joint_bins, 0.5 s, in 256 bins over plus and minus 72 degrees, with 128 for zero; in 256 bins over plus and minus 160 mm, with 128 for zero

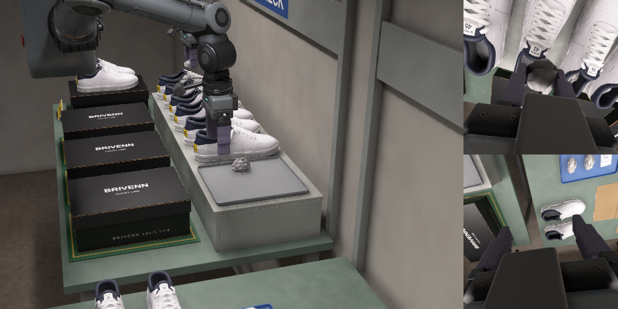R joints 2 117 -13 122 -66 18 122, 331 -489 435, 0 0 -100, 0 -100 0, 94. L joints 102 61 -122 66 -72 14 105, 502 570 326, 0 0 -100, 16 -99 0, 44. Torso joints 677. Base. Camera -6 -1771 1004, 25 87 -42, 96 -28 0

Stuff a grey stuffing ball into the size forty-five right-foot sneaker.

128 128 128 128 128 128 128 255 125 131 117 99 132 143 88 106 130 128 128 128
